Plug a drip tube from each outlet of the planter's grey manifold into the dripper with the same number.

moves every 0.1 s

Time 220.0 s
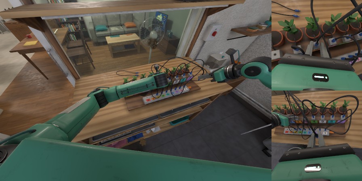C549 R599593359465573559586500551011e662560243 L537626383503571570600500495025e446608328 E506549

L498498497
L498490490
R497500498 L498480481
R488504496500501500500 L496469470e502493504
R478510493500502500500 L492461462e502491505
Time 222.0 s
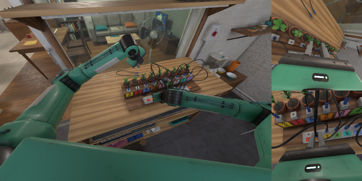C549 R533630355478573565594500533011e635587291 L508591390530580551561442554028e412584334 E506549

R493503519 L484525547483481478500
R496501510 L484526547482481479500e503519494
L484526548482481480500e508514497
L484526547481481481500e515511500
L486528544480481482500e520508502
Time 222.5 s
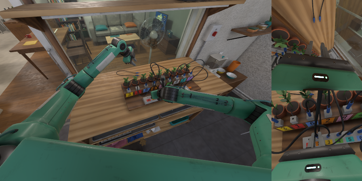C549 R531631359477573565594500533011e632588294 L498605417546581536512454588028e414594332 E506549

L489534537479481483503
L492543526478481484500
R500499499 L495549516479483486500
L497553509481485488500
L499551504485489492500
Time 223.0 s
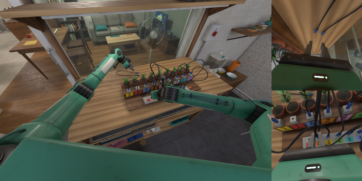C549 R531631359477573565594500533011e632588293 L494631429559578521474493596031e425600331 E506549

L500541501491493496500
L500527499496497498500
L500512498
hold
hold
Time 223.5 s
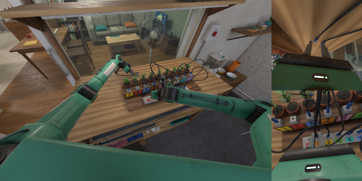C549 R531631359477572565594500533011e632588294 L494641429561577519470500595031e429603330 E506549

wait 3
R500500499 L501498498
R501500499
hold
L500499498
hold
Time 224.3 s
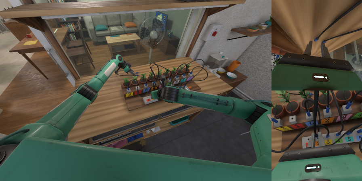C549 R532632359477573565594500533011e633588293 L495641429560577519470500595031e429603330 E506549

hold
R499502498
R499507498
R500509498e499503499
R500507498e499501500
R500506499
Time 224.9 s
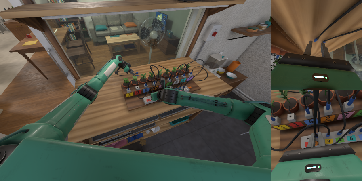C549 R532635358477572565594500533011e632590293 L495642429560577519470500595031e429603330 E506549

R500506499
R500506499
hold
R500503499499501500500
R500503499
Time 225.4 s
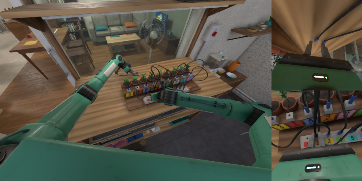C549 R532636358477572566595500533011e632591293 L495642429560577519470500595031e430603331 E506549

hold
hold
hold
hold
R500510499
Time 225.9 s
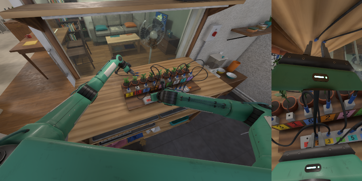C549 R532636358477572566595500532011e632591293 L495641429560577519470500595031e430603331 E506549

R500516499
R500519499
R500521500
R500519500
R500518500
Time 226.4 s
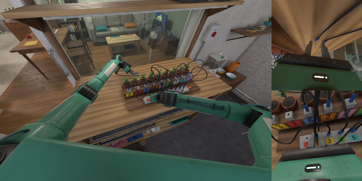C549 R532638360477570568595500533011e632593293 L495641430560577519470500595031e430603332 E506549

R500513499
R500507499
R500502499
R500497499e500493504
hold
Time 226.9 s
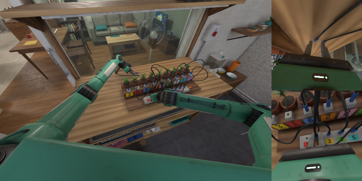C549 R532638358477572566595500532011e632591292 L495642429560577519470500595031e430603330 E506549

hold
hold
hold
L511505502501503496496
L522512505502505492495
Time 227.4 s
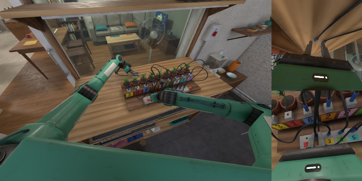C549 R532638358478573565595500532011e632591292 L497642429563576518472500596031e432603331 E506549

L520514504502504493500
L510512502502502496500
L503509499
L500506498
L499502498500500500500
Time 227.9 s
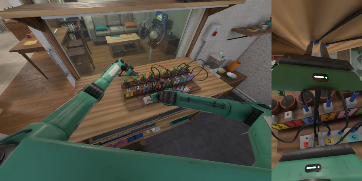C549 R532638358478573565595500532011e632591292 L503649431569571517476500597026e440601332 E506549

hold
hold
L499499497500500500474
hold
L499498498
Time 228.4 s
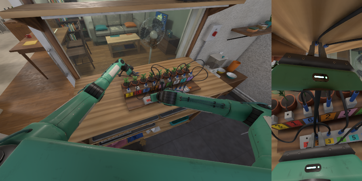C549 R532638358478573565595500532011e632591292 L503650431569571517476500597012e440601332 E506549

hold
hold
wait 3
L499498497
hold
hold
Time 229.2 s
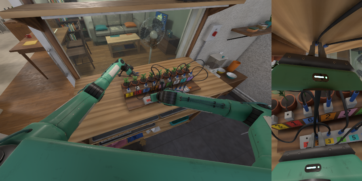C549 R532638358478573565595500532011e632591292 L502649431569571517476500597011e440601332 E506549

hold
R500498499501500500514 L498486496502501501500
R500499499 L496472495504503501500
L490461492510505502500e471504497
R500500497 L484454489518507504500
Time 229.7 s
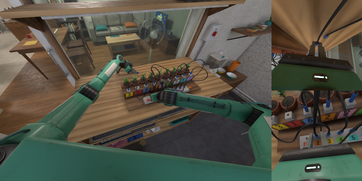C549 R532638358477572565595500532025e632591292 L499636429567571522482488598011e431603331 E506549

R502491489 L478452486524509506500
R505480479 L476452484527509507500
R506473467 L476453482528509509500
R504472458499499500500e512486492 L476453482529508511500
R492480455498497499500 L475453483528507512500
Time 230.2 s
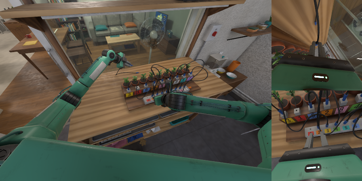C549 R534626343477573565594500533025e637587289 L486610421560564548504438579011e406607323 E506549

R478491457497495499503 L475454484527505514500
R462502463495492500500 L474457484526503516500
R451509469493490500500e465513530 L474459482525503517500e467485489
R446512472494488500500e458513532 L472465476519503519500
R445512473496488500504e456516529 L470471469513503521500
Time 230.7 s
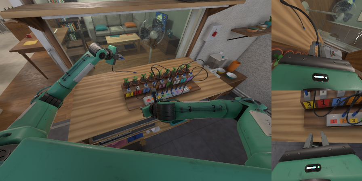C549 R510629324467578552587504549032e624592300 L471589410544556570533417545011e387600316 E506549

R446512473499489501500e454521523 L469476463508503522500
R446511474503490503500e454523517 L469480460503504523500
R446509478505490504500e454521514 L468482458500506524500
R447504484505490503504e455516513 L467482458498508526500
R448495496505490503500e457505515 L467482458496512529500
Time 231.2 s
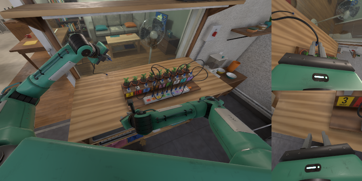C549 R480634314453573549575504566036e597604311 L454578388523568569572440534011e370585309 E506549

R449486508505490503500e462493517 L467481458494515531500
R451479517505490503500e466486517 L467481458491518531500
R454476521505491503503e469483515 L467480458491520531500
R463479518505492503500e475485511 L467480458494524530500
R473484513503494502500e483488508 L467479458498528529500
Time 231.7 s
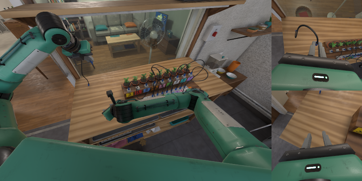C549 R455624323442567547563501578039e578597319 L435568365503582557600495503011e361568302 E506549

R486490506502497501500 L467479458501531528500
R497496501 L467479458502533528500
L467479459503533528500
L468480462504533527500
L474481471505534526500
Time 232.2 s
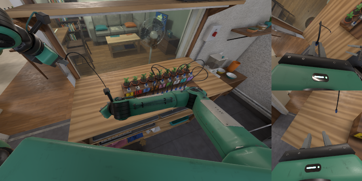C549 R453622324441566547562500578039e575595320 L417557344497578563572545447011e346559277 E506549

L483484484506534525500
L497489505507532524500
L509493523508530523500
L516496531507526520500
L516498529507522517500
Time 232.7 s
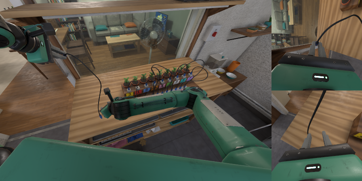C549 R453623324441566547562500578039e576595320 L418553352503569572510572431011e344558271 E506549

L514498524507520514500
L512497519507518512500
L510497515506514509500
L508498511505510506500
L505499506503506503500
